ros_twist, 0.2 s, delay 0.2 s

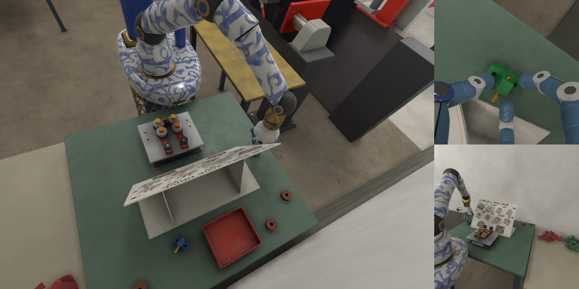R 553 251 47, 1 -1 -100, 100 5 1, 33, tips 0 -25 146, 22 12 147, -21 12 147. Base. Camera 823 -149 725, -42 31 -85, 42 90 12

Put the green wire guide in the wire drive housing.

twist: {linear: {x: 0.002, y: 0.001, z: -0.015}, angular: {x: 0.00, y: 0.00, z: 0.00}}
gripper: {position: 0.020}
thumb: {thumb_x: 0.000, thumb_y: 0.011, thumb_z: 0.000}
index: {index_x: -0.012, index_y: -0.009, index_z: 0.000}
middle: {middle_x: 0.007, middle_y: -0.003, middle_z: 0.001}
cmd_vel: {linear: {x: 0.000, y: 0.000}, angular: {z: 0.00}}
